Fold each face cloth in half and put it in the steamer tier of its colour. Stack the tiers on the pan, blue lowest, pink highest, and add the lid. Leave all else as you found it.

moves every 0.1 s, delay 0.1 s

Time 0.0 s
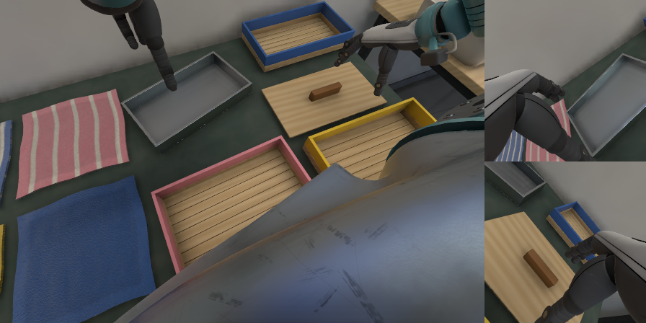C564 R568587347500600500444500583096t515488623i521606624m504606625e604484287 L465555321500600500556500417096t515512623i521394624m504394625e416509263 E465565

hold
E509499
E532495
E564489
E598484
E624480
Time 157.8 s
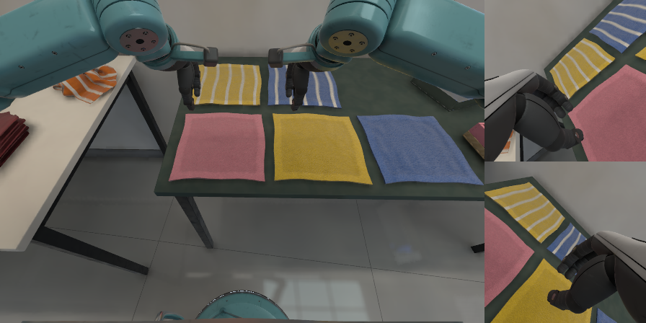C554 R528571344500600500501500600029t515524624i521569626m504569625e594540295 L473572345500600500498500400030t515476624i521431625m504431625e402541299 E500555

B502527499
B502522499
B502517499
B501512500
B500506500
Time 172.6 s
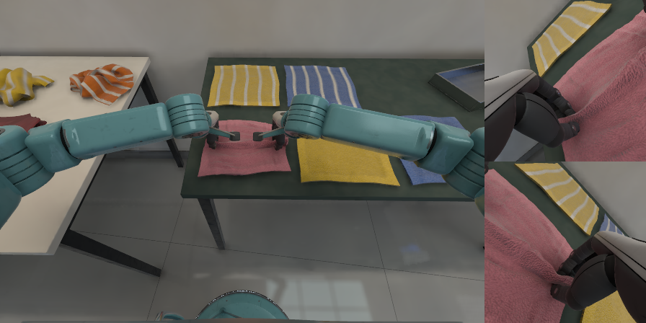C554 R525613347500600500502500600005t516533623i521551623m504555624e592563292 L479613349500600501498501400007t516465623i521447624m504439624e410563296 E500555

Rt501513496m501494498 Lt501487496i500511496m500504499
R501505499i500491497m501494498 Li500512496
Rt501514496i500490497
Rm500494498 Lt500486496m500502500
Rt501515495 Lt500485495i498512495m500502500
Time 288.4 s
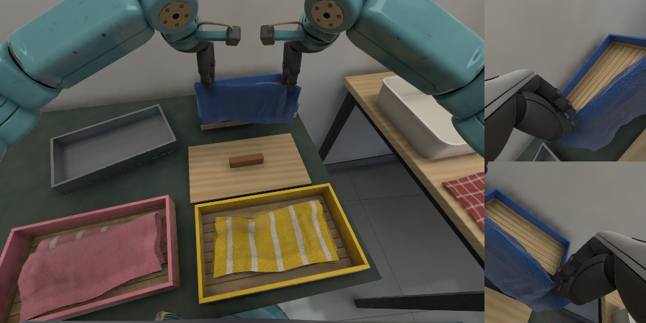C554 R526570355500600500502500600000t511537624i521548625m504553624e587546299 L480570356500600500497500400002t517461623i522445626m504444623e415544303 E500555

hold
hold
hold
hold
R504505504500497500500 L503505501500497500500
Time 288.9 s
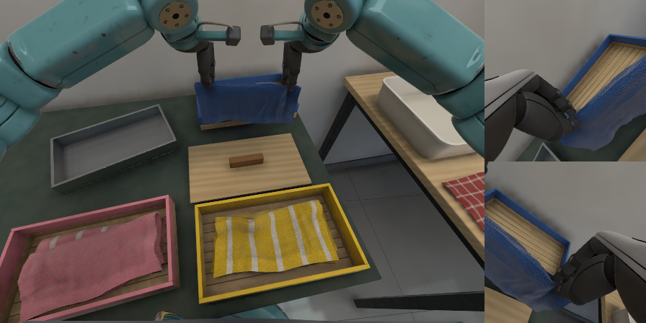C554 R526570355500600500502500600000t511537624i521548625m504553624e587546299 L480570356500600500497500400002t517461623i522445626m504444623e415544303 E500555

R508511507500495500500 L507511501500494500500
R510514510500494500500 L509514502500493500500
R508514512500493500500 L508514502500493500500
R506514513500493500500 L507514502500493500500
R505514514501493500500 L507514502500493500500
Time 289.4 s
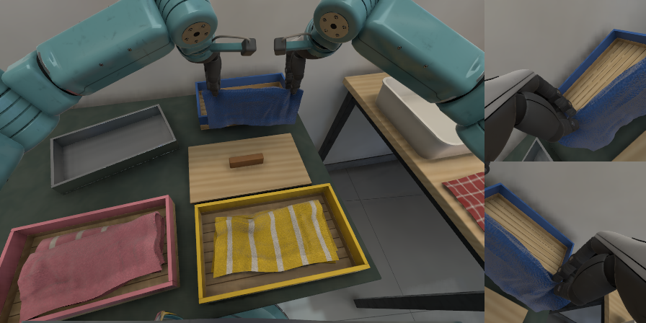C554 R530576360500600499491501600000t511537624i521548625m504553624e590550297 L484576357500600500509500400001t517461623i522445626m504444623e421547304 E500555

R503514515501493500500 L507514502500493500500
R502514516501494500500 L505514503500494500500
R500515517502496501500 L503515507502496501500
R498515518504498501500 L501515512504499501500
R496515521505500501500 L498515518505500501500
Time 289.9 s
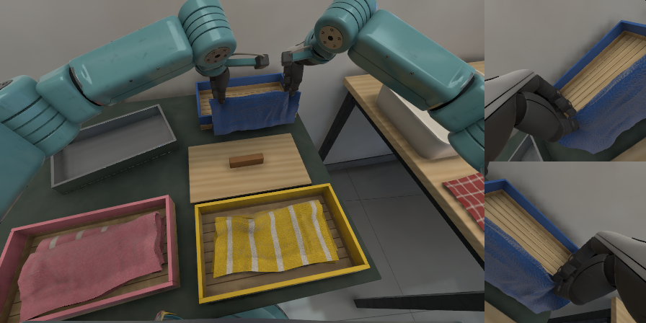C554 R531584369500600503483497598000t511537624i521549625m504553624e589553297 L486584361499600503517503402001t516461623i522445626m504444623e425550305 E500555

R495515523505500501500 L495515524505500501500
R495515524505500501500 L494515527505500501500
R495515523505500501500 L493514527505500501500
R495514522505500501500 L494514524505500500500e503502500
R496513522505500501500 L495514522505501500500
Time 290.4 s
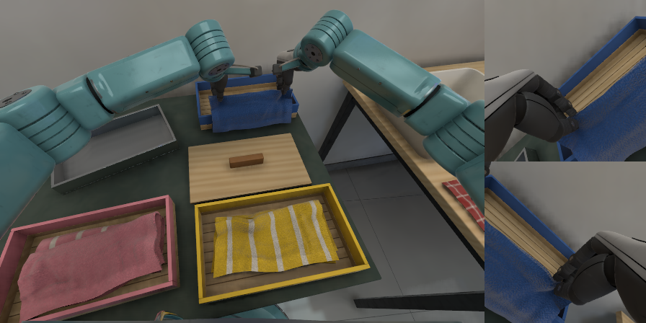C554 R529591381498599510483490598000t511537624i521549625m504553624e583556298 L484591373498599510517510402001t516460623i522444626m504444623e427553304 E500555

R497513521505500501500 L496513521505501501500
R496513520505500501500 L496514520505500501500
R497512519505500501500 L496512518505500501500
R497511517505500501500 L497511516505500501500
R497510514505500501500 L498510514505500501500
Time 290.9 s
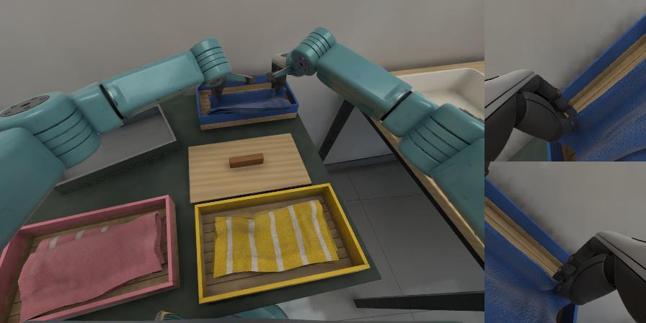C554 R527599393496598519483480597000t511537624i521549625m504553624e574559300 L482599385496598519516520403001t516460623i522444626m504444623e431556304 E500555

R498510512505501501500 L498510512505500500500
R498509511505500501500 L498508510505500500500
R498508510505500500500 L498508509505500501500
R498507509505500501500 L498507509505500501500
R498507509505500501500 L498507510505500501500
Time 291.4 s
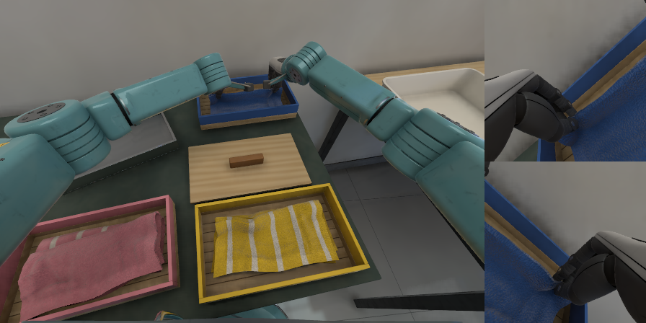C554 R526603399495596528484472595000t511537624i521549625m504553624e570562300 L481603391495596528516528405001t516460623i522444626m504444623e433558304 E500555

R498507510504500501500 L498507510504500501500
R498506511503500500500 L498507511503500501500
R498506511503500500500 L498506511502500500500
R498505510 L498505511502500500500i498515494
R499503507502500500500 L499503507
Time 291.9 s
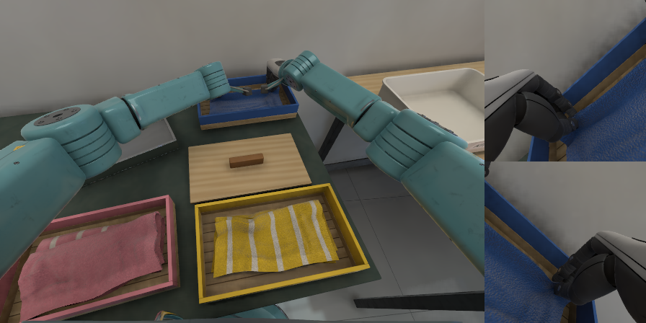C554 R524606404494594533484467593000t511538624i521549625m504553624e562561301 L480606397494594533516533407001t516460623i522444626m504444623e438560303 E500555

hold
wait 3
L499500500
hold
L499500500
hold
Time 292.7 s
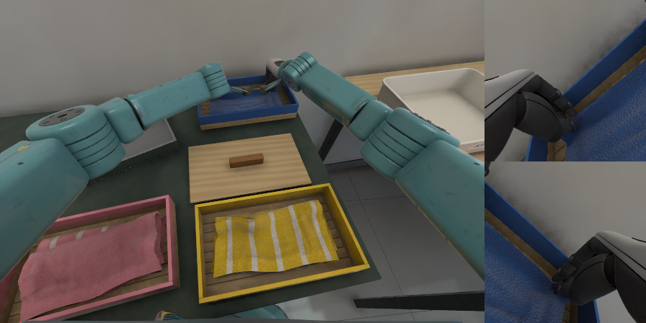C554 R524607405494594534484465592000t511538624i521549625m504553624e561561301 L479607397494594533516534407001t516460623i522444626m504444623e438560303 E500555

hold
Rt506515495i498488495m500498499 Lt501488496i498513495m500500501
Rt505506498i499499499m500503500 Lt500497498i499504497m500497501
Rt504495500i500512501m500510500 Lt499508501i500494499m500493502
Rt505491501i501516501m500511501 Lt499512501i500491499m500492501
Rt505490501i501517500m500510501 Lt499513502i500491500
Rt502493501i500511499m500505501 L500500500t500508501m500497501
Rt500498500i500504499 Lt500503500i500498500
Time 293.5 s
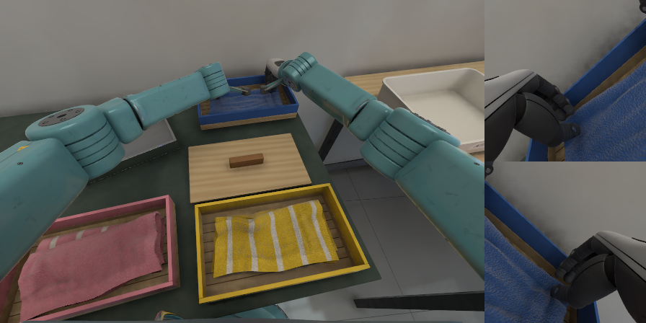C554 R525607405495594534484465592020t515529624i521564626m504565625e562561301 L479607397494594533516534407021t515471624i521435625m504435625e438560303 E500555

hold
Ri500499500 Lt500499500i500501500
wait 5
R500497501 L500496501
R499493502499500501500 L500492502501500500500
R499489501 L501488502
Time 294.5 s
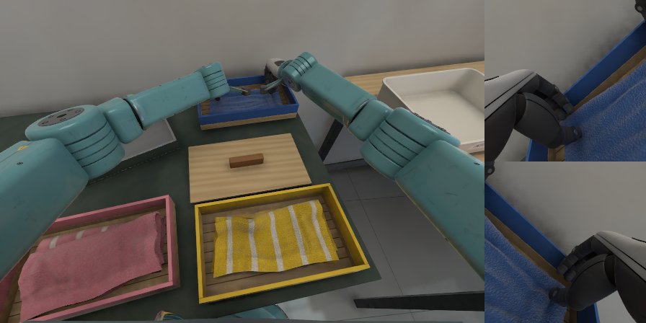C554 R524606405494594534484466592022t515528624i521566625m504566626e561560301 L479606398494594533516534407022t515472624i521435625m504435626e438559304 E500555

R500486500 L500487501
R501482499499500500500 L501483499498500500500
R501479498497500499500e506487504 L501480498497500500500e496486504
R500477497496500499500e506485503 L501476496497500499500
R501475495496500499500e508486503 L501475495496500499500
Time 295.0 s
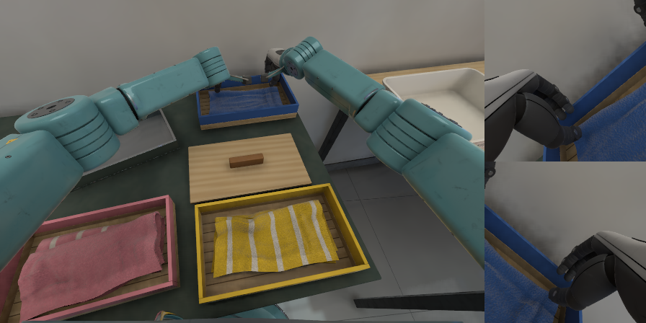C554 R524598405494595531484468593022t515528624i521566625m504566626e563557302 L480598397494595532516533407022t515472624i521435625m504435626e437555305 E500555

R502476493495500499500 L501476493495500499500
R503477492494500499500 L500477492494500499500
R504477492493500499500 L500477490493500499500
R504477490493500499500 L500477489493500499500
R505477487493500499500 L500478486493500499500
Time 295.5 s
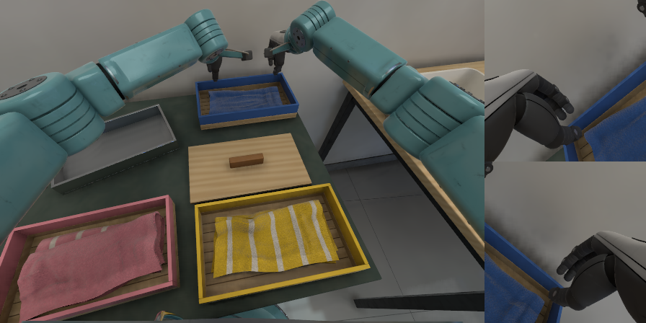C554 R526584401496598521483479596022t515528624i521566625m504566626e567548304 L480584392496597522517522404022t515472624i521435625m504435626e434547306 E500555

R506478486493500498500 L500478485493500499500
R507478484493500498500 L500478483492500498500
R506479484493500499500 L499480483493500498500
R504488489 L499487489496500499500
L500495496
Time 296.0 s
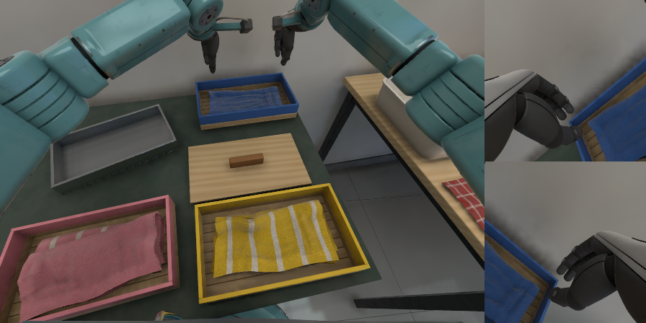C554 R529573392498600509483491598022t515528624i521566625m504566626e572543304 L480573384499599510517510402022t515472624i521435625m504435626e431542307 E500555

hold
R500500501
hold
hold
B499503500
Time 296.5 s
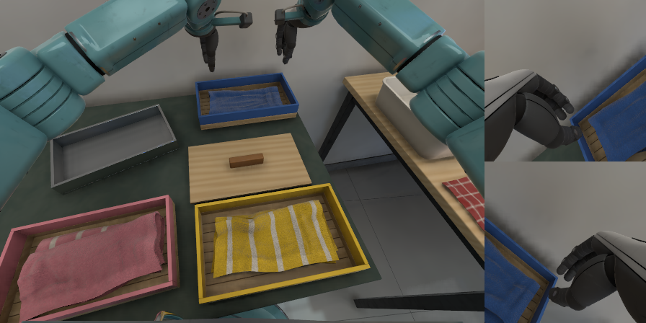C554 R529573392498600509483491598022t515528624i521566625m504566626e572543304 L480573383499600509517509402022t515472624i521435625m504435626e431542306 E500555

B499508501
B498514502
B497519503
B496524504
B496530504
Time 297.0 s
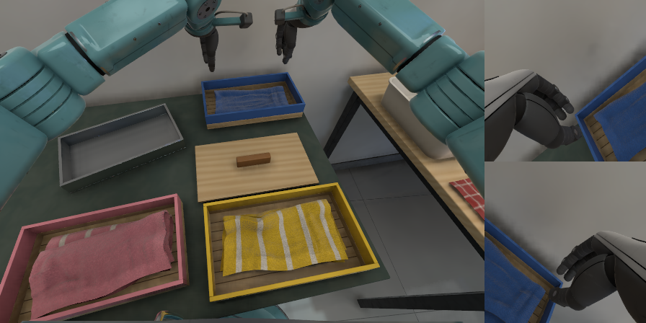C554 R529573392498600509483491598022t515528624i521566625m504566626e570543304 L480573383499600509517509402022t515472624i521435625m504435626e429542306 E500555

B495535505
B494539506
B494544506
B493548507
B492552508
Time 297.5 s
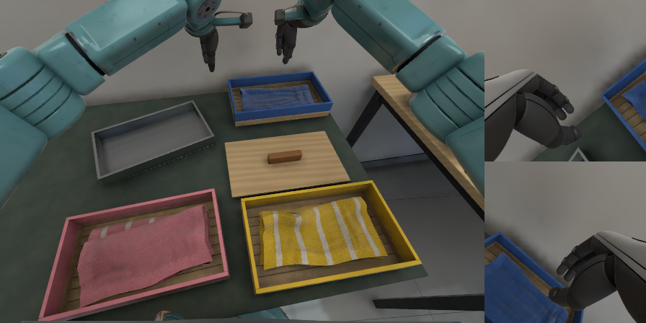C554 R529573392498600509483491598022t515528624i521566625m504566626e568543304 L480573383499600509517509402022t515472624i521435625m504435626e427542306 E500555

B492556508
B491559508
B490562509
B490565510
B490568510
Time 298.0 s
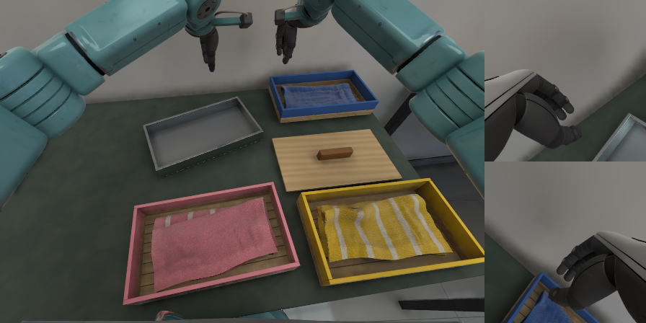C554 R529573392498600509483491598022t515528624i521566625m504566626e567543304 L480573383499600509517509402022t515472624i521435625m504435626e426542306 E500555

B490569510
B489571510
B489572510
B489572510
B489572510
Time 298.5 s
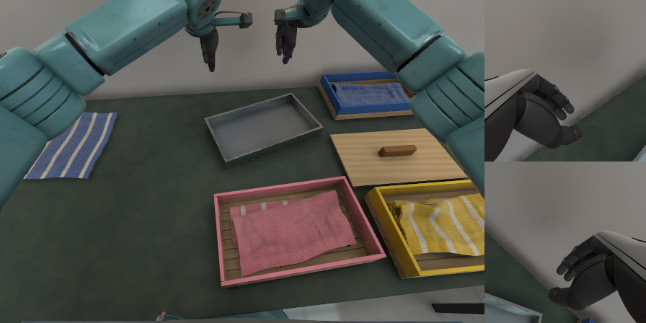C554 R529573392498600509483491598022t515528624i521566625m504566626e567543304 L480573383499600509517509402022t515472624i521435625m504435626e426542306 E500555

B489573511
B489572511
B489571510
B490569510
B490567510
